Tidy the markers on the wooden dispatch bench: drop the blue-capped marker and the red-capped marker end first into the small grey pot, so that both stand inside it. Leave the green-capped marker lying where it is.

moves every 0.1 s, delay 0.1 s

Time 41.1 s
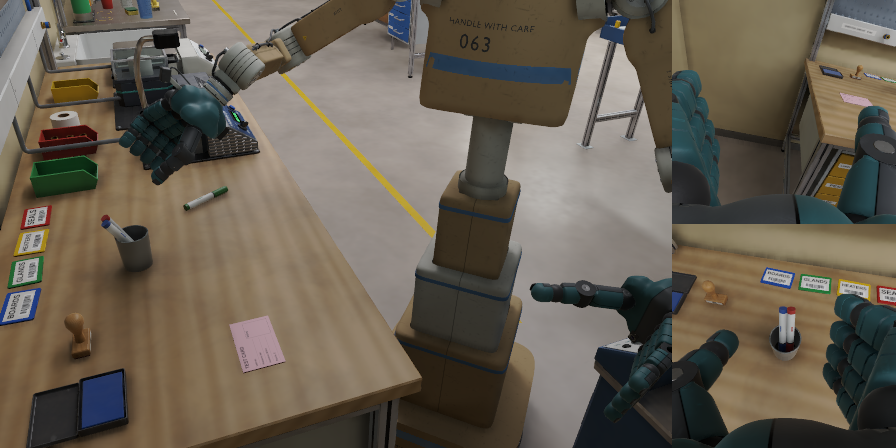C532 R409625504433563460449500586099t500436681i543561684m514561684r486561684l457561684e471595610 L594645396407507463462479590156t500597680i543407683m514407683r486407683l457407683e679623498

hold
hold
hold
hold
hold
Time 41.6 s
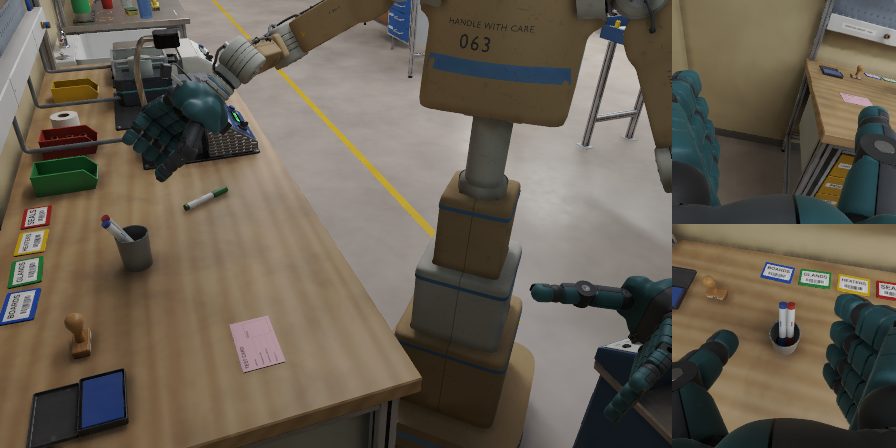C532 R410624505434564461449500586099t500436681i543561684m514561684r486561684l457561684e470592611 L594645396407507463462479590156t500597680i543407683m514407683r486407683l457407683e679623498

hold
hold
hold
hold
hold
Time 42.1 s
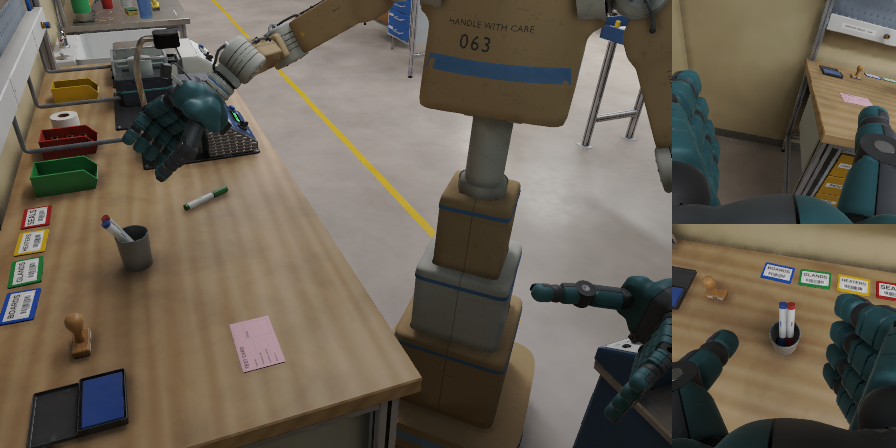C532 R410624505434564461449500586099t500436681i543561684m514561684r486561684l457561684e470592611 L594645396407507463462479590156t500597680i543407683m514407683r486407683l457407683e679623498

done
